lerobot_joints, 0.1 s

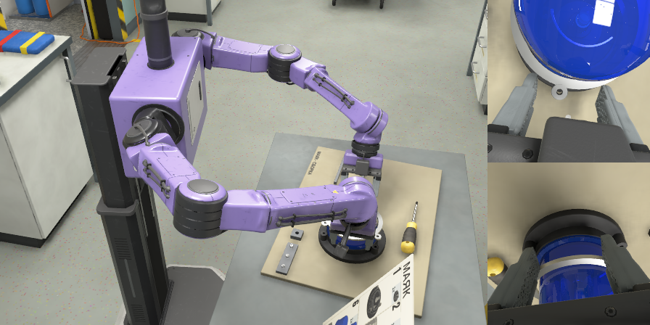R joints 112 61 56 95 97 73 103, 535 -280 934, 6 35 -93, -98 18 0, 70. L joints 87 -4 88 51 -51 -85 -24, 561 -130 934, -6 -35 -93, -99 17 0, 68. Torso joints 753. Base. Camera 388 -1187 1864, -9 79 -61, 100 9 -3
{"right_j1.pos": 111.5, "right_j2.pos": 61.4, "right_j3.pos": 56.4, "right_j4.pos": 95.3, "right_j5.pos": 96.8, "right_j6.pos": 73.2, "right_j7.pos": 102.9, "right_grip.pos": 74, "left_j1.pos": 86.7, "left_j2.pos": -3.7, "left_j3.pos": 87.7, "left_j4.pos": 50.7, "left_j5.pos": -50.7, "left_j6.pos": -85.4, "left_j7.pos": -23.6, "left_grip.pos": 72, "t1.pos": 752.9, "forward.pos": 0.0, "left.pos": 0.0, "turn_left.pos": 0.0}

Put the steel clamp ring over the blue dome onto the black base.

{"right_j1.pos": 108.2, "right_j2.pos": 60.7, "right_j3.pos": 56.5, "right_j4.pos": 94.9, "right_j5.pos": 98.0, "right_j6.pos": 69.2, "right_j7.pos": 103.2, "right_grip.pos": 73, "left_j1.pos": 84.5, "left_j2.pos": -4.4, "left_j3.pos": 86.6, "left_j4.pos": 50.1, "left_j5.pos": -52.2, "left_j6.pos": -81.9, "left_j7.pos": -25.7, "left_grip.pos": 70, "t1.pos": 753.0, "forward.pos": 0.0, "left.pos": 0.0, "turn_left.pos": 0.0}
